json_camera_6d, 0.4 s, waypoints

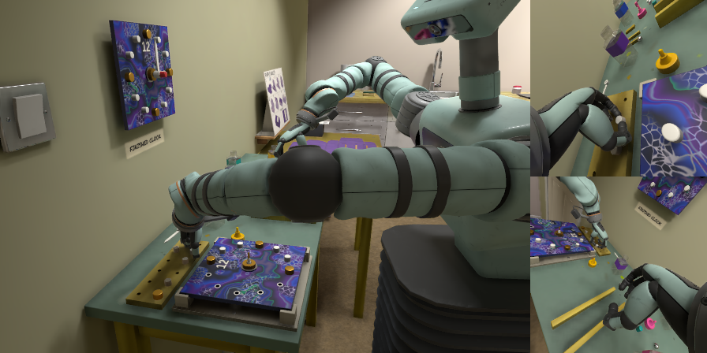R 72 -31 953, 6 99 9, -98 8 -18, 16, tips 13 19 90, 14 60 91, 5 36 62. L -161 172 794, 1 94 34, 45 30 -84, 4, tips 15 -27 91, 15 -50 92, 6 -37 62. Base. Camera 430, -1 -94 -34
{"right": {"position": [0.072, -0.031, 0.953], "rotation": [0.189, 0.072, -0.979, -0.980, 0.076, -0.184], "gripper": 0.016, "thumb": [0.013, 0.019, 0.090], "index": [0.014, 0.060, 0.091], "middle": [0.005, 0.036, 0.062]}, "left": {"position": [-0.161, 0.172, 0.794], "rotation": [0.895, -0.157, 0.418, 0.447, 0.296, -0.844], "gripper": 0.004, "thumb": [0.015, -0.027, 0.091], "index": [0.015, -0.050, 0.092], "middle": [0.006, -0.037, 0.062]}, "base": [0.000, 0.000, 0.000]}

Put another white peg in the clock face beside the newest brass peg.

{"right": {"position": [0.072, -0.031, 0.954], "rotation": [0.189, 0.072, -0.979, -0.980, 0.076, -0.184], "gripper": 0.016, "thumb": [0.013, 0.019, 0.090], "index": [0.014, 0.060, 0.091], "middle": [0.005, 0.037, 0.062]}, "left": {"position": [-0.152, 0.155, 0.786], "rotation": [0.895, -0.158, 0.418, 0.446, 0.295, -0.845], "gripper": 0.000, "thumb": [0.015, -0.034, 0.087], "index": [0.016, -0.043, 0.087], "middle": [0.006, -0.037, 0.059]}, "base": [0.000, 0.000, 0.000]}
